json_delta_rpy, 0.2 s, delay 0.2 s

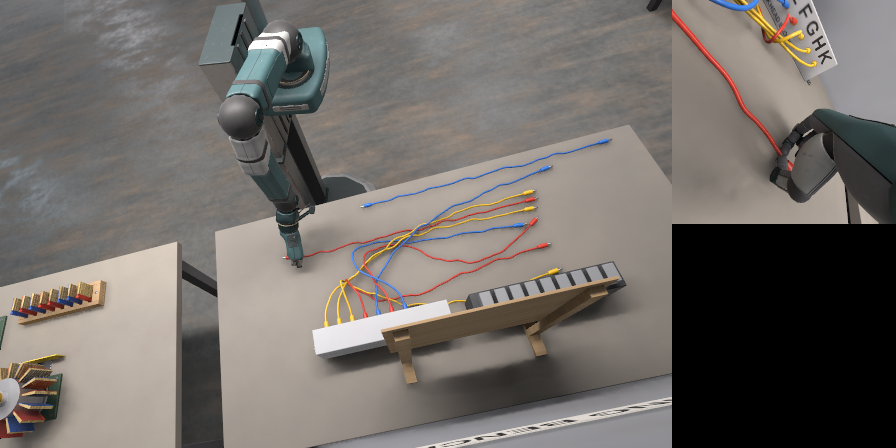R 25 -473 817, -27 -8 -96, 28 -96 0, 0, tips 18 36 106, 20 51 107, 7 44 64. Base. Camera 425 -896 2004, -20 42 -89, 98 8 -18

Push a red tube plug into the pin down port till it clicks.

{"arm": {"position": {"x": 1.9, "y": -1.6, "z": 18.6}, "rotation": {"roll": 1.3, "pitch": 1.4, "yaw": 1.8}, "thumb": {"thumb_x": -1.3, "thumb_y": -5.8, "thumb_z": 4.3}, "index": {"index_x": -1.7, "index_y": 3.3, "index_z": 4.5}, "middle": {"middle_x": 0.0, "middle_y": 1.1, "middle_z": -0.6}}}
